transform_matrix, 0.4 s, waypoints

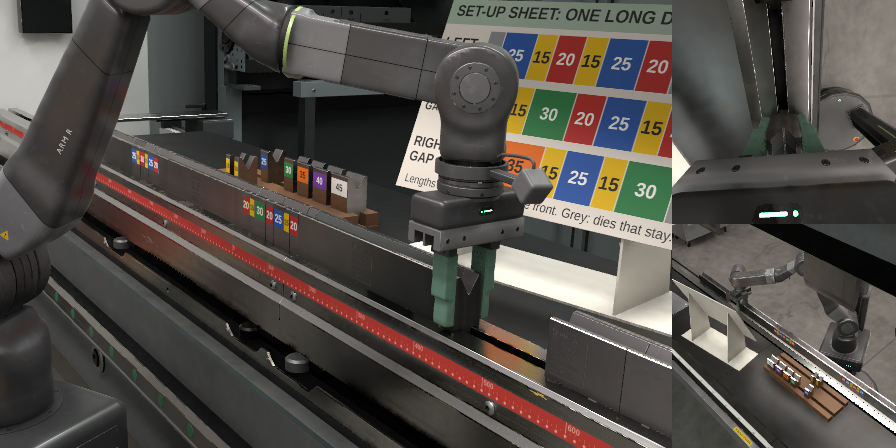R 170 -578 43, 0 0 -100, -90 43 0, 36. Base. Camera -598 -863 339, 84 47 -25, 50 -87 3
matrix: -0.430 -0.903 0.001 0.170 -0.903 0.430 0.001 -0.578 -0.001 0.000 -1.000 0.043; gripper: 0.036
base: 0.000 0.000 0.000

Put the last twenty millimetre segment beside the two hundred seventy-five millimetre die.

matrix: -0.441 -0.898 0.003 0.170 -0.898 0.441 -0.004 -0.579 0.002 -0.004 -1.000 0.043; gripper: 0.055
